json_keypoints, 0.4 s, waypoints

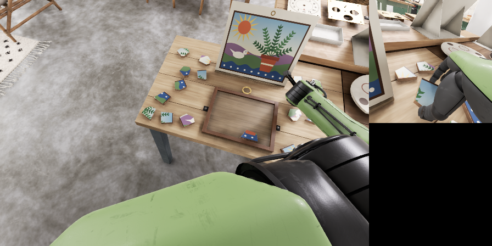R 392 -613 54, 33 -20 -92, -3 -98 21, 33, tips 15 15 124, 15 81 126, 7 45 63, -10 42 56. Base. Head -17 64. Camera 109 -19 683, 42 -13 -90, -30 -95 0
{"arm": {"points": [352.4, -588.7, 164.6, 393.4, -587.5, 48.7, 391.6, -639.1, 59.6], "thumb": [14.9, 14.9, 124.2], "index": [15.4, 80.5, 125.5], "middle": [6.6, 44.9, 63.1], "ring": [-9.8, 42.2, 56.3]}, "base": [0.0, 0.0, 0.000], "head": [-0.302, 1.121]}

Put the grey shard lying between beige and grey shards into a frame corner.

{"arm": {"points": [335.3, -536.3, 171.9, 358.3, -524.1, 53.2, 377.7, -555.9, 59.7], "thumb": [15.1, 26.6, 123.4], "index": [15.9, 68.1, 124.3], "middle": [6.6, 45.0, 63.2], "ring": [-9.8, 41.4, 56.8]}, "head": [-0.303, 1.121]}
